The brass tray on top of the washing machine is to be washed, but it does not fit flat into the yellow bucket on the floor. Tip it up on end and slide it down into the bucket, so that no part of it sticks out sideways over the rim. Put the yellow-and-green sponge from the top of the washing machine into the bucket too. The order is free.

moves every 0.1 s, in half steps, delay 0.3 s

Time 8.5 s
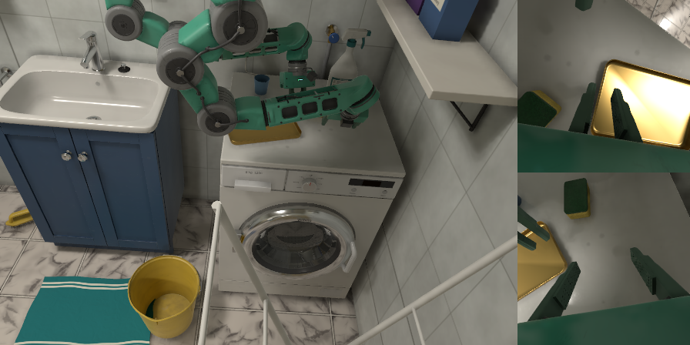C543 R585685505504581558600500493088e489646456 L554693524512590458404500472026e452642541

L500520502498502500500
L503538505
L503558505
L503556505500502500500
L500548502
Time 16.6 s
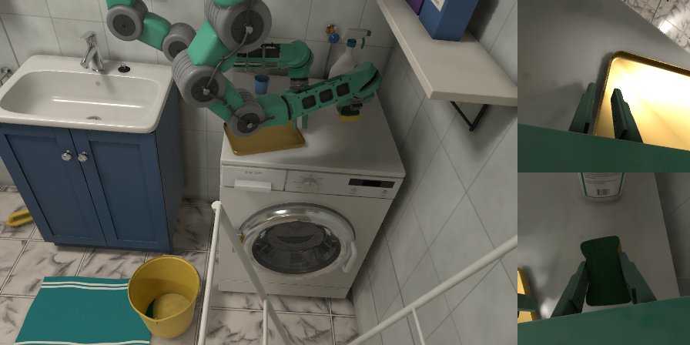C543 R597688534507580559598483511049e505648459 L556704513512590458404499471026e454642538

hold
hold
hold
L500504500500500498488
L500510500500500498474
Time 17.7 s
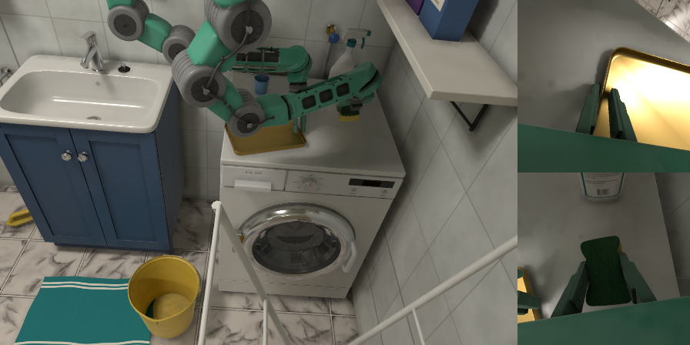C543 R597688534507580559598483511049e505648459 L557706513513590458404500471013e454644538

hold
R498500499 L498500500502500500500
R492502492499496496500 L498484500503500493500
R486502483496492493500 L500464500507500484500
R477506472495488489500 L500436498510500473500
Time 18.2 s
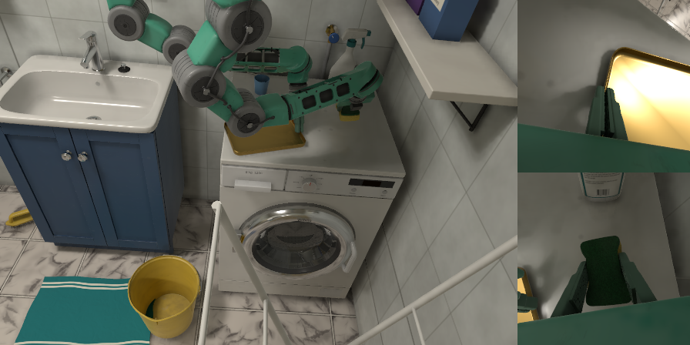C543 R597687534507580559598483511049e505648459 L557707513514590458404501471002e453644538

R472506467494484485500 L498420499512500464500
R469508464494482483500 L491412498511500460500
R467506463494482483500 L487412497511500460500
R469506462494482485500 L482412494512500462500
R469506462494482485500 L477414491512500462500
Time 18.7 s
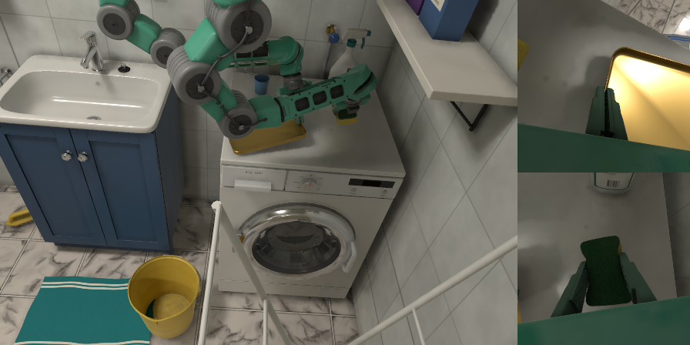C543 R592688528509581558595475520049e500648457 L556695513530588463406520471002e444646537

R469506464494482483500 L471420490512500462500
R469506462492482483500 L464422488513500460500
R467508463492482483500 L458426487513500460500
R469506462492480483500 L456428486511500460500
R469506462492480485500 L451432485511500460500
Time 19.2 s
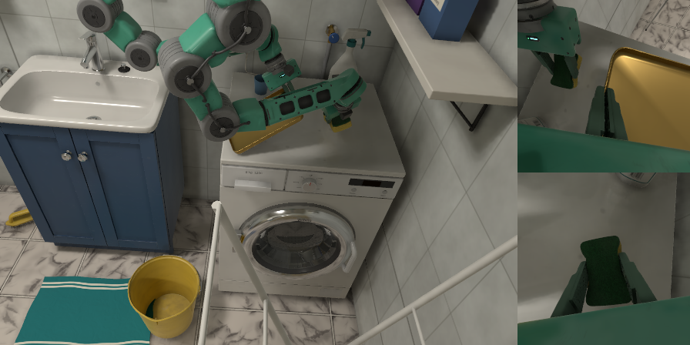C543 R584690518512583555586463536049e487648453 L550673511559576472420554475002e421650537

R469506462492482485500 L447434484511500460500
R467506465492482485500 L443436483511500460500
R464508467492480483500 L438436481512500462500
R460506478492478483500 L435430478512500462500
R453504492492478481500 L436422480512502462500
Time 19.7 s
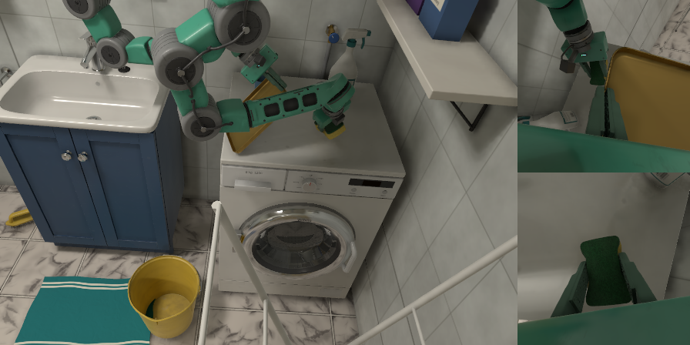C543 R577691510514584552575456550049e479646451 L539658508579557479439577481002e403651540

R443502511489476480500 L437418486510506465500
R434502524489476480500 L441428495508512472500
R437500529490476482500e476486460 L454448505504518481500e445506509
R447500527491480486500 L469468515502522489500
R456500523493482487500 L482480519501522496500
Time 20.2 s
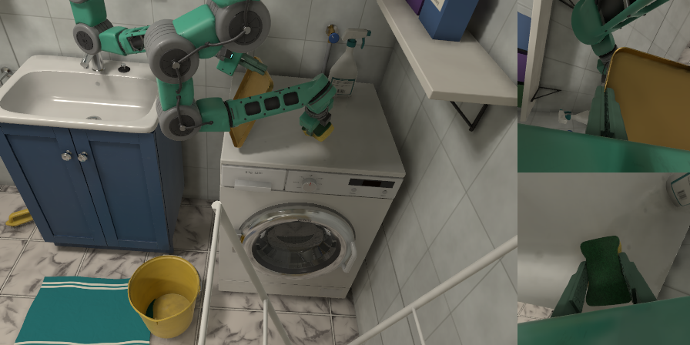C543 R564692509518586548555450567049e465642443 L522639503593530480467594491002e380645553

R460500522493484487500 L484484520501520498500
R457502520493484489500 L482486519501520498500
R457500520493484489500 L479486517501522498500
R454500521493482487500 L474488512499524496500
R448500524491480486500 L464492506499526496500
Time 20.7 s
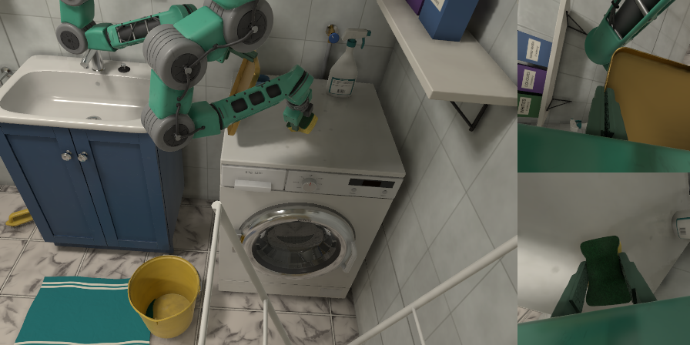C543 R553693514521587545539450577049e463640432 L516634507590526466471596497002e371645547

R439502530490476484500 L455494502499530496500
R436500533490474484500 L449492502501534496500e496490431
R441502528491476486500 L453492501499532496500
R454498523491482488500 L461494499499526496500
R472502513494490493500 L477498499
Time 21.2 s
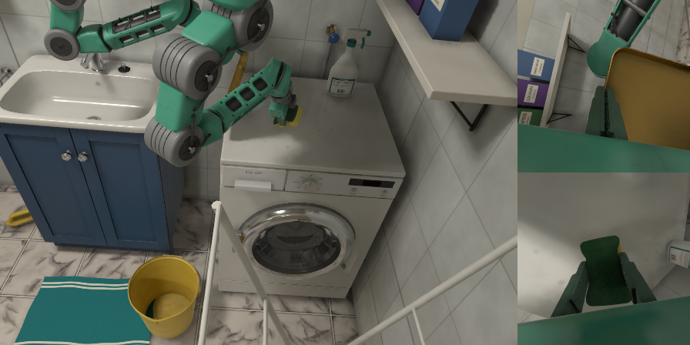C543 R541693520524587543520453586049e469639418 L508633509582524448474596503002e367644534

Re520538497
Re504536499 L498500500500502500500
hold
Re502536501
Re503536503
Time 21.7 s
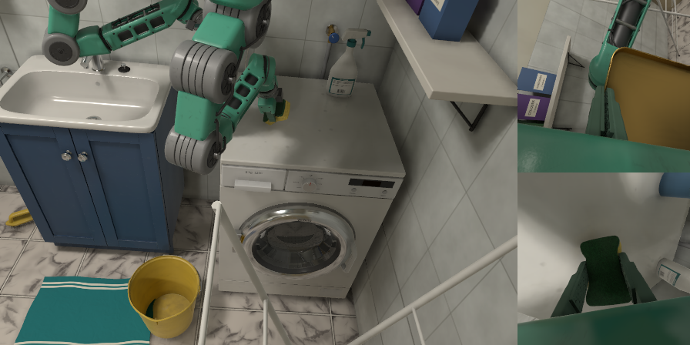C543 R533693524525588541508456590049e481638411 L502631510574522436477597506002e368643524

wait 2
B498500503
L500498500 B491501512
B482502524
B473502538
B465502550
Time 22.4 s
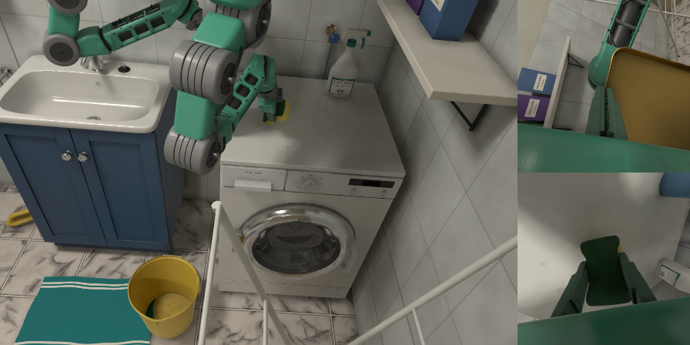C543 R533693524525588541507456590049e481638410 L502631510574521436477597506002e368643523

B457502560
B451502568
B446502575
B444502579
B443502580
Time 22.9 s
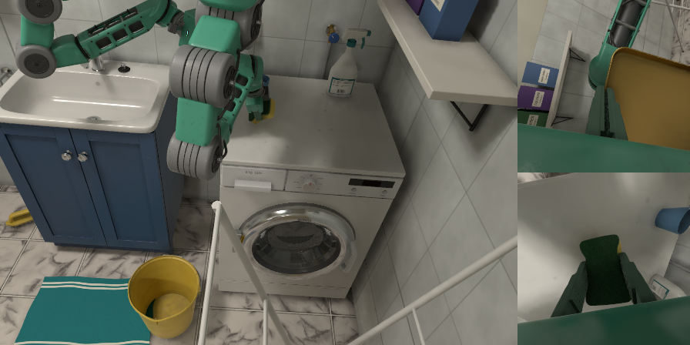C543 R518693524519588544495456590049e483638405 L489631506582521447476597503002e355643500

B443502580
B446502577
B449502572
B455502564
B461502554
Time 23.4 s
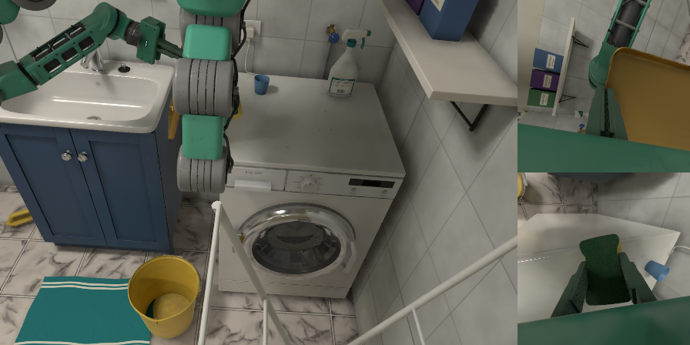C543 R489693518506588547470456585049e488638394 L467631493594522472476597496002e339643450

B470502542
R501498504 B479501531
B488501517
hold
hold
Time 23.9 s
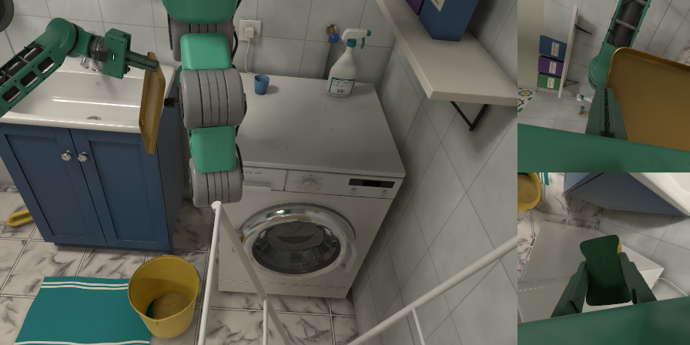C543 R468693507495588548452456576049e496638386 L452631477597521494478597490002e337643405

hold
hold
hold
hold
hold
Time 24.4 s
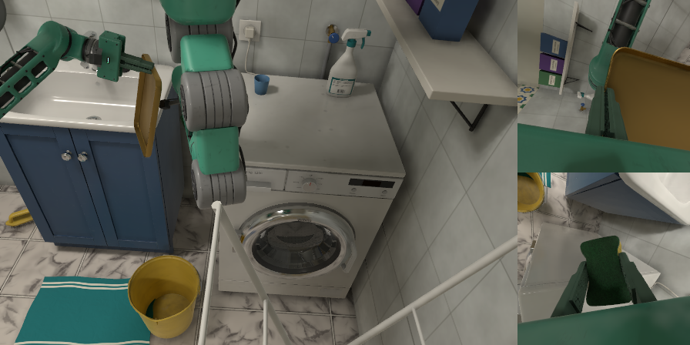C543 R466693507494588548450456575049e496638386 L451631476598521496478597490002e337643404

R500502500 L500500500
R500506500e500506500 L500506500e500506500
R500514500e500514500 L500514500e500514500
R500522500e500524500 L500522500e500524500
R500530500e500532500 L500530500e500534500
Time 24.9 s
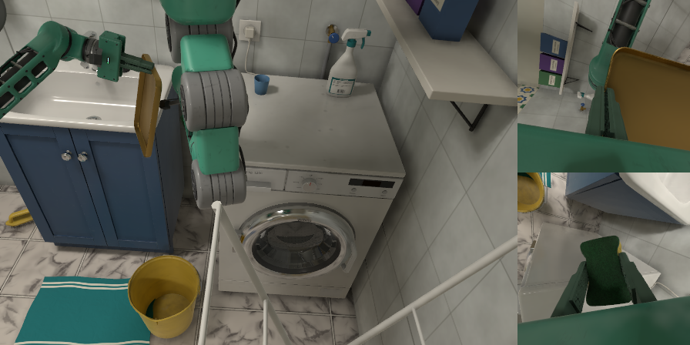C543 R466693507494588548450456575049e496639386 L451632476598521496478597490002e337643404

R500538500e500540500 L500538500e500542500
R500548500e500546500 L500546500e500546500
R500554500e500548500 L500552500e500546498
R500558500e500548500 L500556500e500546498
R500556500e500548500 L500554500e500546498
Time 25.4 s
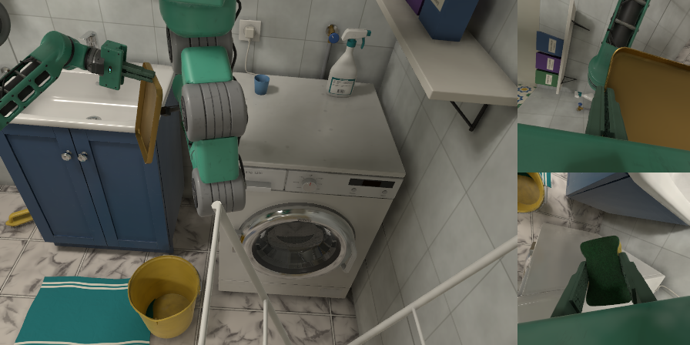C543 R466700507494588548450456575049e496644386 L451639476598521496478597490002e337649404

R500550500e500548500 L500548500e500548500
R500544500e500548500 L500544500e500548500
R500546500e500548500 L500544500e500548500
R500548500e500548500 L500546500e500548500
R500548500e500548500 L500548500e500548500
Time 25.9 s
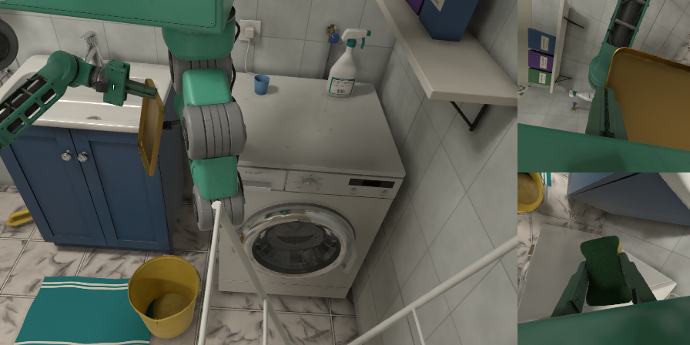C543 R466713507494588548450456575049e496656386 L451652476598521496478597490002e337660403

R500550500e500548500 L500550500e500548500
R500548500e500548500 L500546500e500548500
R500550500e500548500 L500548500e500548500
R500546500e500548500 L500546500e502548500
R500546500e500546500 L500546500e502548500
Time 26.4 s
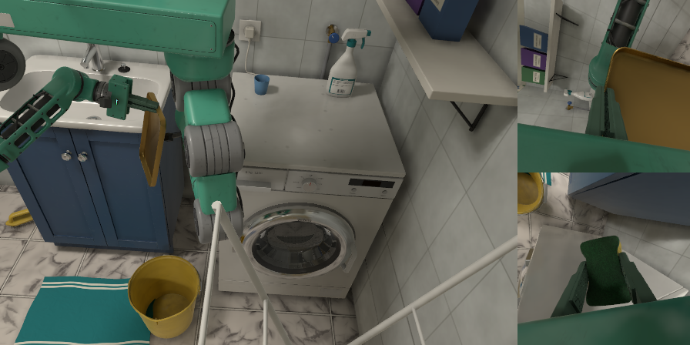C543 R466724507494588548450456575049e496667386 L451663476598521496478597490002e337672403

R500546500e500546500 L500546500e502546500
R500548500e500546500 L500546500e500546500
R500546500e500546500 L500544500e500546500
R500544500e500546500 L500542500e502548500
R500546500e500548500 L500546500e502546500
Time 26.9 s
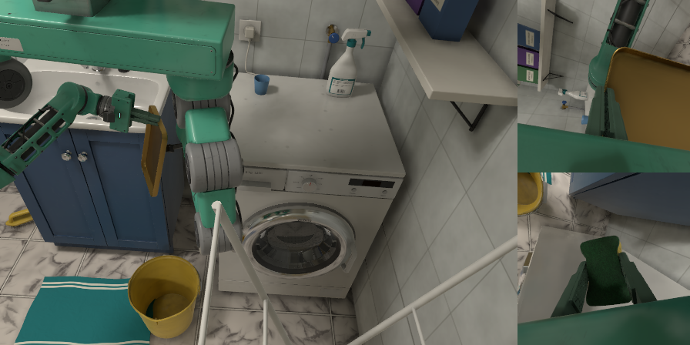C543 R466736507494588548450456575049e496679386 L451675476598521496478597490002e337683403

R500546500e500548500 L500546502e502548500
R500548500e500548500 L500548500e500546500
R500544500e500546500 L500542500e502548500
R500546500e500546500 L500544500e500546500
R500546500e500546500 L500544500e502546500
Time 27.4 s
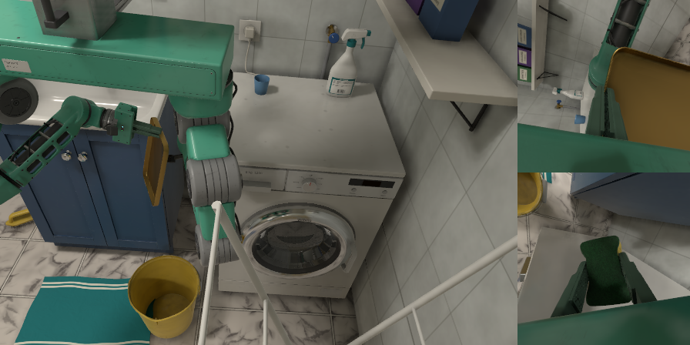C543 R466747507494588548450456575049e496690386 L451686476598521496478597490002e337694403

R500546500e500546500 L500546500e500546500
R500546502e498546500 L500546500e500546500
R500544500e498546500 L500544500e500546500
R500544500e500544500 L500542500e502546500
R500546500e500546500 L500544500e502546500
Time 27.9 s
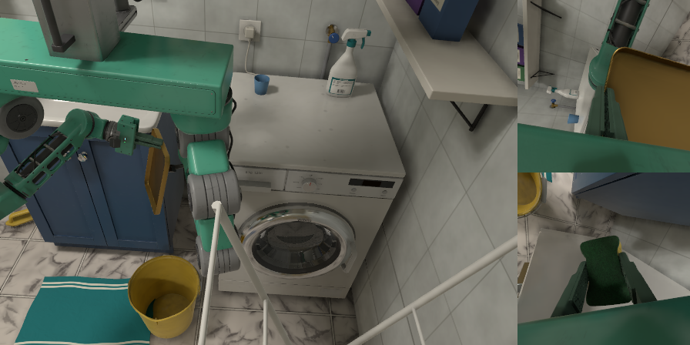C543 R466758507494588548450456575049e496701386 L451697476598521496478597490002e337705403

R500544500e500546500 L500544500e502546500
R500544500e500546500 L500544500e500546500
R500542500e500544500 L500542500e502546500
R500538500e500544500 L500536500e502546501
R500530500e500540500 L500528500e503542503
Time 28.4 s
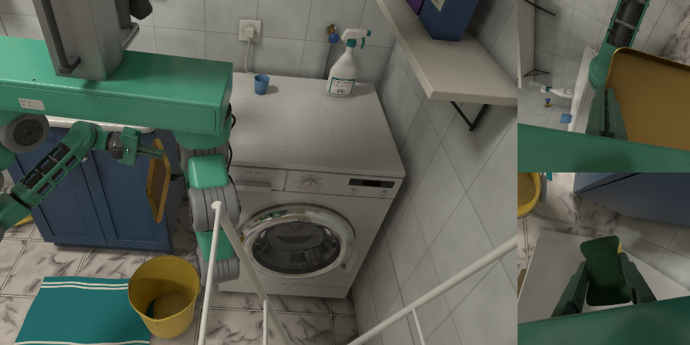C543 R466768507494588548450456575049e496712386 L451707476598521496478597490002e337716403

R500520500e500528500 L500518500e502528501
Le502514500
L500504500
hold
hold
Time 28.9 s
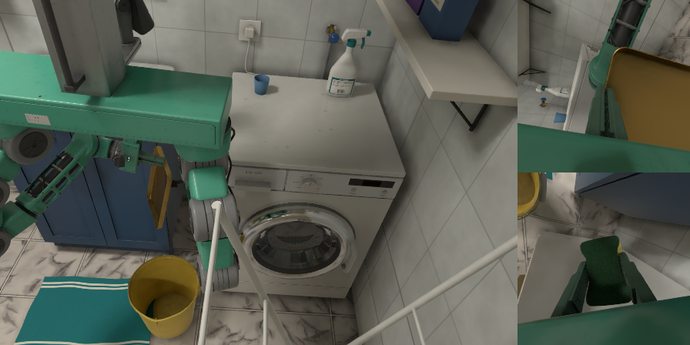C543 R466776507494588548450456575049e496721386 L451714476598521496478597490002e337726404

hold
R500504498500498500500 L498502500
R498522484495490495500 L495510497
R494546466490482492500 L492522492
R489576445485468487500 L487538487500502500500
R484594430482460484500 L484548483
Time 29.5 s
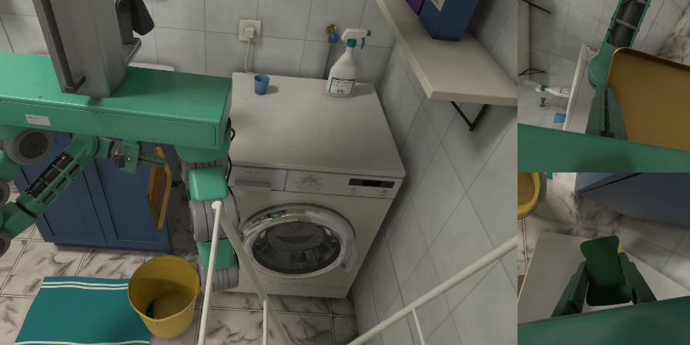C543 R466776506494588548449456574049e496722386 L451715476598521496478597490002e337726404

R484604422479454482500 L482554484
R482604422478452485500 L482554484498502500500
R478602421478450487500 L482556484
R471598420479450490500 L481554482500502500500
R466596415478450493500 L481556482500502502500
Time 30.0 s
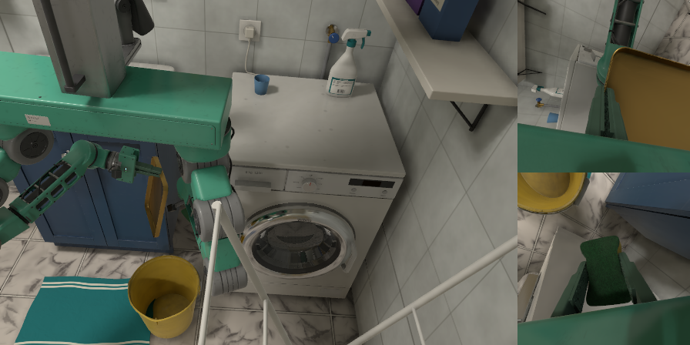C543 R463796492493594533425473561049e501721384 L447725473598521495479597490002e335723398

R464594416478450493500 L481554482
R465594418478452495500e546556539 L482554484500502500500e503488487
R464594424481454498500e527546520 L482554484500502500500e510498479
R469604435485462499500 L482550484500504500500
R477614444489470498500 L482544486
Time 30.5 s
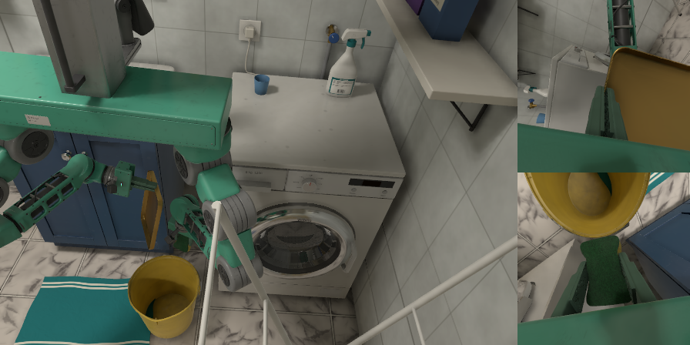C543 R455821471492599511404489526049e513725392 L443739468597522493478597491002e335717390

R487618462496484499500 L484546485
R493620471498488500500 L485546487
R494620475500492502500 L484544485498502500500
R496622474500492502500 L484542485
R496620474500492502500 L487542487500502502500
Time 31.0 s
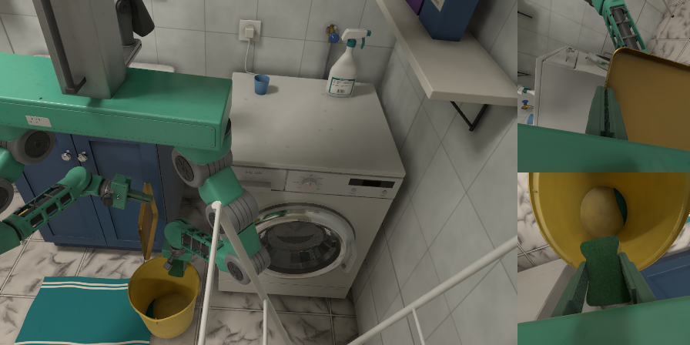C543 R450845460491600502401491505049e516733402 L439750465597521492478597491002e338717387

R497620476500492500500 L487542487500502502500
R495620477502492500500 L487542487
R495620477502492500500 L485542487500502500500
R495610477500492502500 L485540487500502500500
R497596478500494502500 L487534489
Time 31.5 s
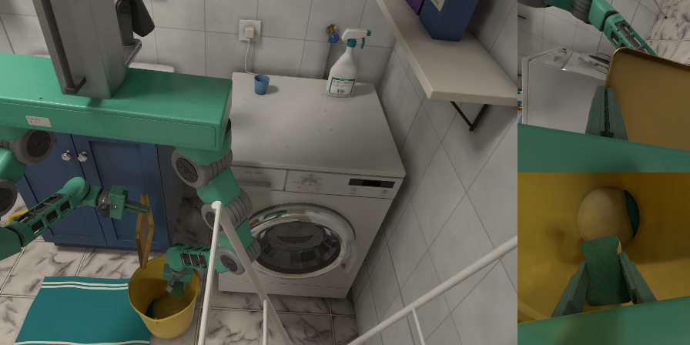C543 R449874454491600501400491498049e510741414 L436760462597522490477597491002e341717384

R500576484500496500500e412516553 L489526490
R501558487 L492520494
R498540492500498500500 L495514495
R501528494500498500527e455502521 L498510499e505512497
R501514496e463500517 L500504500e503510497
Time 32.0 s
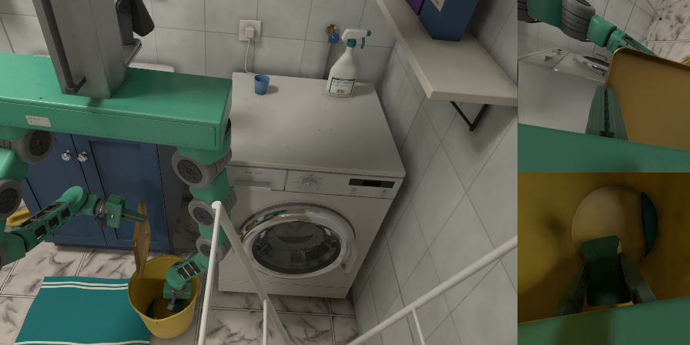C543 R448897449491600502401491493049e492748429 L433768459597522489477597491002e346717383

hold
L502498500500502500500
hold
hold
hold
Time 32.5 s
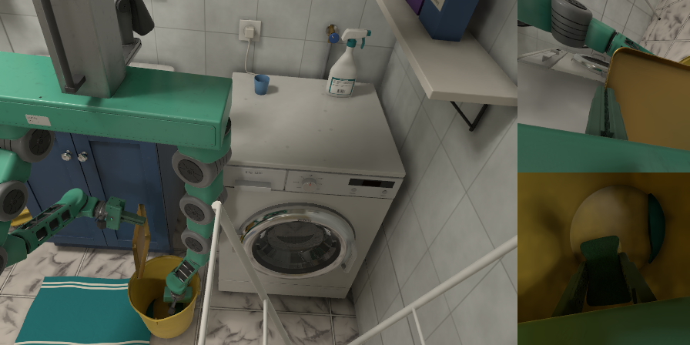C543 R448902448491600502401491492049e480749435 L432770459597522489477597491002e348718382

hold
hold
hold
hold
hold
